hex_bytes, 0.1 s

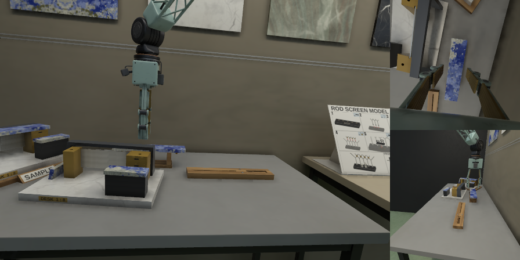R -175 168 814, -1 100 -1, -11 1 99, 78. Camera 1151, 1 19 98, 100 -7 0

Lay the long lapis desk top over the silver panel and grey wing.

8007FE8228057F77FE8EC
